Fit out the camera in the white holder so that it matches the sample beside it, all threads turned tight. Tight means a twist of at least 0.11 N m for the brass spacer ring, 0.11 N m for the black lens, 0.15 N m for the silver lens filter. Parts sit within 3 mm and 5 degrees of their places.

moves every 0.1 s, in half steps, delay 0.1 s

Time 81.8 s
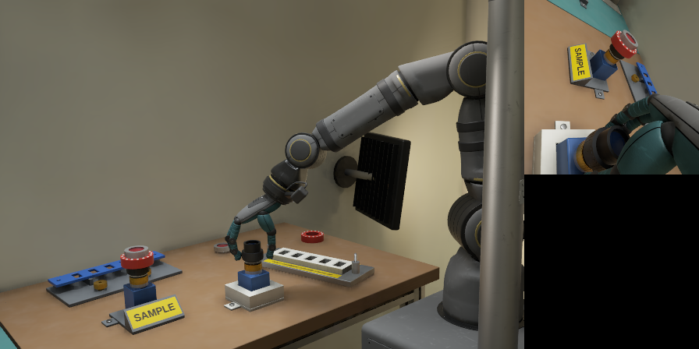C510 R492583503502600500400502502047t513509604i518569606m503569605e585502484

R496496502499390503500
R496496502498374505500
R496496500497362503500
R498496501497356503500
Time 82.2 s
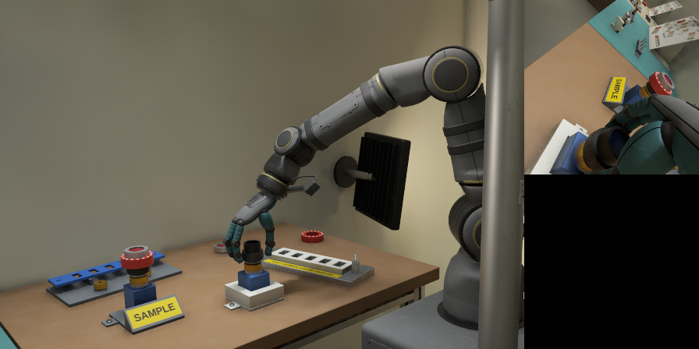C510 R491583503501600501418502442047t513509604i518569606m503569605e574504487

R500498500496352502500e387550530
R503500501498352501500
R503502501497352499500
R504500500499352498500
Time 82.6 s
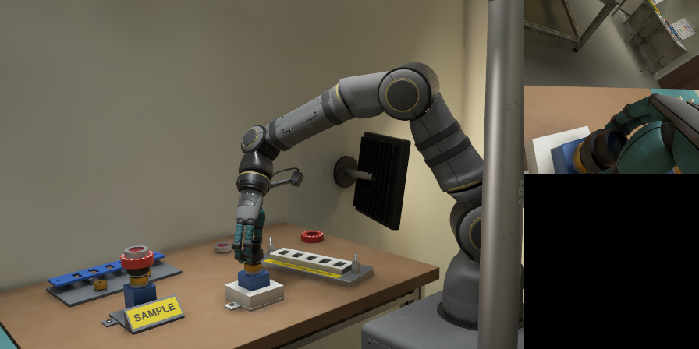C510 R491583503499600501486501401047t513509604i518569606m503569605e557512492

R503500503499352498500
R503500503499356498500t500505500i500495500m500495500
R503500503499364498500
R503500501499392498500t500505500i500495500m500495500
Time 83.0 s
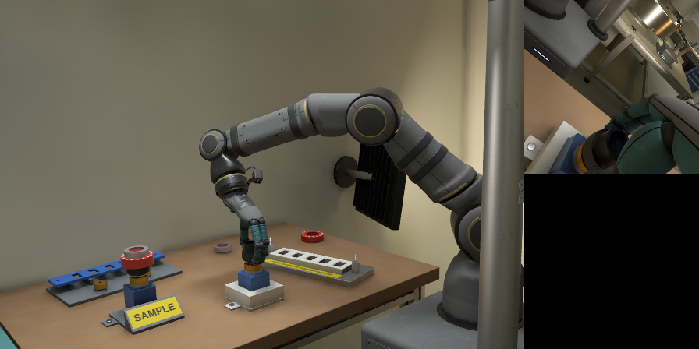C510 R491583503499600500561500421040t513512604i518565606m503566605e545522494

R500498500499432498500t500504500i500494500m500495500
Rt500501500i500494500m500495500
R501498502500488500500t500499500i500499500m500495500
R501500502500514500500t500504499i500496499m500499499
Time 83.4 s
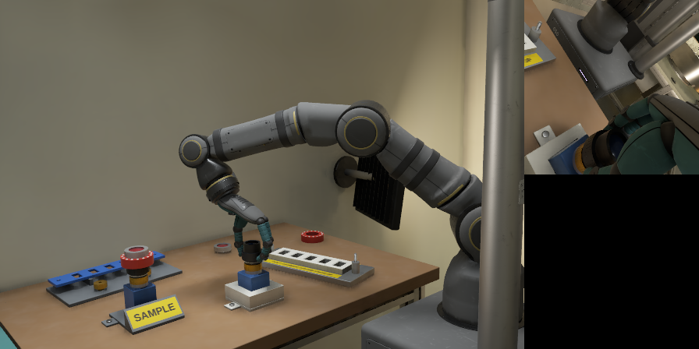C510 R491583503500600500581500442036t513513605i518562606m503561606e542525493

R501500502501550502500t500513498i499492498m500498499
R501500502501588502500t501520496i499487497m501496498
R501498502500616500500m501495498
R501498502500634500500t502519496i499486497m501493498
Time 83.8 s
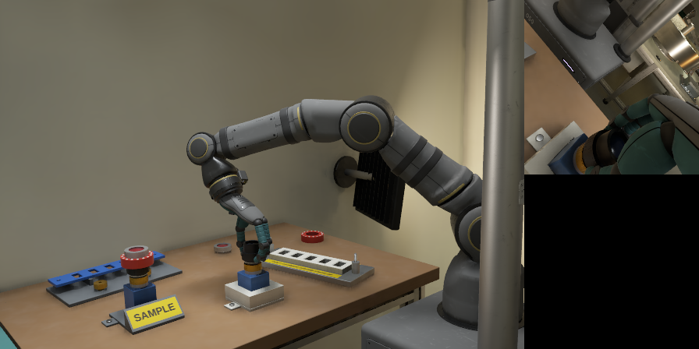C510 R491583503500600500562501422033t513515604i518562605m503561605e544523494

R501498502500642500500t502520495
R499498503500646500500
R500498504498646501500
R500498504498646501500
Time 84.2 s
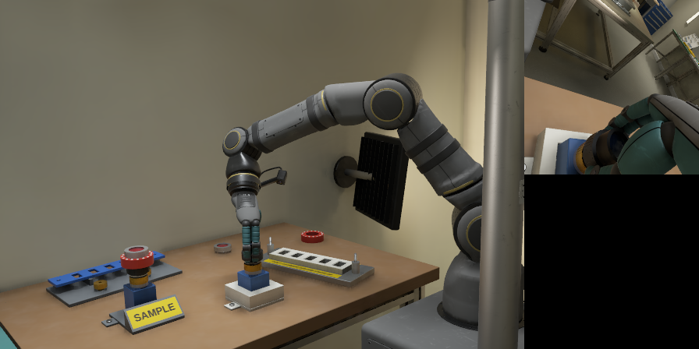C510 R491583503500600501480501402033t513516604i518562606m504561605e558512493

R502498504498646501500
R502498504498640501500
R502498504498630501500
R502498504501614502500
